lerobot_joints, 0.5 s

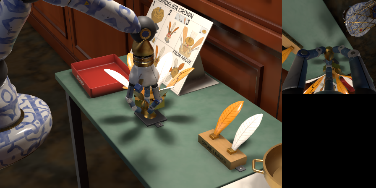R joints 55 30 33 100 -19 56 -127, 463 -224 958, -1 0 -100, -40 91 0, 23, tips 0 -19 146, 17 10 146, -17 10 145. Torso joints 526. Base. Camera -54 -1323 1694, 36 79 -49, 90 -44 -4
{"j1.pos": 54.5, "j2.pos": 29.7, "j3.pos": 33.4, "j4.pos": 100.5, "j5.pos": -19.3, "j6.pos": 56.0, "j7.pos": -127.3, "grip.pos": 16, "thumb_x.pos": 0.0, "thumb_y.pos": -19.0, "thumb_z.pos": 145.8, "index_x.pos": 16.8, "index_y.pos": 10.0, "index_z.pos": 145.6, "middle_x.pos": -16.8, "middle_y.pos": 9.6, "middle_z.pos": 145.3, "t1.pos": 526.0, "forward.pos": 0.0, "left.pos": 0.0, "turn_left.pos": 0.0}

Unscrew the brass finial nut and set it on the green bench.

{"j1.pos": 50.3, "j2.pos": 37.7, "j3.pos": 23.9, "j4.pos": 103.3, "j5.pos": -21.5, "j6.pos": 43.5, "j7.pos": -108.2, "grip.pos": 5, "thumb_x.pos": 0.0, "thumb_y.pos": -5.2, "thumb_z.pos": 139.1, "index_x.pos": -0.8, "index_y.pos": -0.7, "index_z.pos": 135.6, "middle_x.pos": -1.3, "middle_y.pos": 1.2, "middle_z.pos": 137.2, "t1.pos": 526.0, "forward.pos": 0.2, "left.pos": 0.0, "turn_left.pos": 0.0}
